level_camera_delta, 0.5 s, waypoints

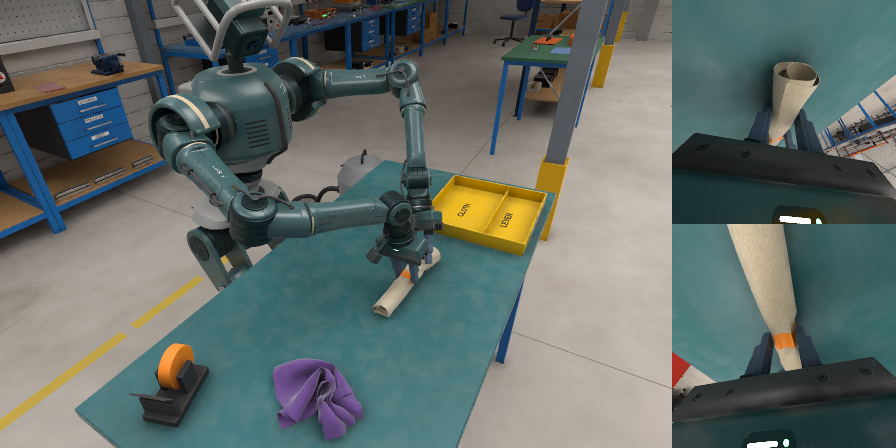R 140 656 798, 18 98 11, -80 8 59, 32. L 188 661 864, -1 79 -61, 73 -41 -54, 31. Base. Camera 693, -3 53 85, 100 5 0

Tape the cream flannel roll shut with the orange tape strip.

R499501501500499500502 L502498499499499500491 B500500500
